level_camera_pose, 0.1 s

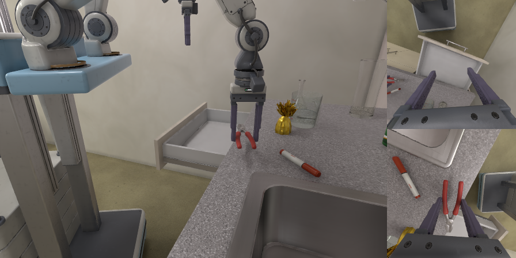R 130 247 548, 1 100 0, -100 1 8, 46. L -24 22 966, 0 100 0, -7 0 100, 80. Camera 1128, -1 38 93, 100 2 0
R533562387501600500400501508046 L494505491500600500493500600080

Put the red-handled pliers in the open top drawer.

R532560403503600500400503498036
